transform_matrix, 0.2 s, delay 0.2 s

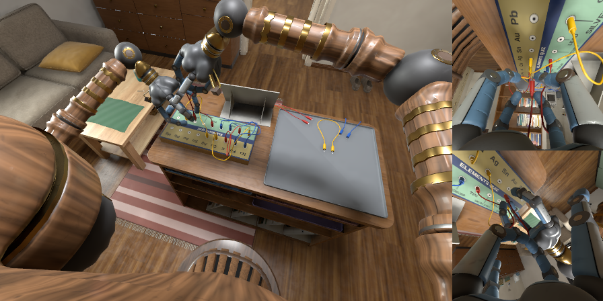R 589 335 292, 0 57 -82, -1 82 57, 0, tips 0 -9 165, 123 0 175, -1 6 166, -116 0 177. L 572 335 161, -4 -67 -74, 67 53 -51, 46, tips 0 33 179, 33 0 179, 0 -33 179, -33 0 179. Base. Camera 104 26 723, 53 17 -83, 31 -95 0
right matrix: -1.000 -0.007 -0.001 0.589 -0.007 0.819 0.574 0.335 -0.003 0.574 -0.819 0.292; gripper: 0.000; thumb: 0.000 -0.009 0.165; index: 0.123 0.000 0.175; middle: -0.001 0.006 0.166; ring: -0.116 0.000 0.177
left matrix: -0.740 0.672 -0.037 0.572 0.518 0.535 -0.668 0.335 -0.429 -0.513 -0.744 0.161; gripper: 0.046; thumb: 0.000 0.033 0.179; index: 0.033 0.000 0.179; middle: 0.000 -0.033 0.179; ring: -0.033 0.000 0.179
base: 0.000 0.000 0.000

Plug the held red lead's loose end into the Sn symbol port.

right matrix: -1.000 -0.006 -0.002 0.589 -0.006 0.818 0.575 0.335 -0.002 0.575 -0.818 0.292; thumb: 0.000 0.000 0.158; index: 0.130 0.000 0.170; middle: 0.000 -0.006 0.157
left matrix: -0.740 0.672 -0.037 0.572 0.519 0.535 -0.667 0.335 -0.429 -0.513 -0.744 0.161; ring: -0.032 0.000 0.179
